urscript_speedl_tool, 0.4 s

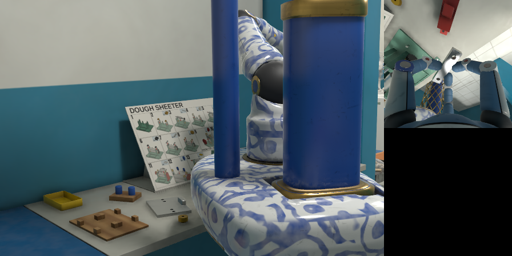R 374 231 1518, 0 100 2, 88 1 -47, 20, tips 0 -21 132, 13 9 132, -14 9 132. Base. Camera 407, 0 15 99, 100 3 0

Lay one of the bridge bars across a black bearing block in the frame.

speedl(in_tool([-0.148, -0.139, 0.013, 0.01, -0.02, -1.50]), a=5)
rq_move(247)
set_thumb([0.000, 0.000, 0.000])
set_index([0.000, 0.000, 0.000])
set_middle([0.000, 0.000, 0.000])
set_base([0.000, 0.000, 0.000])
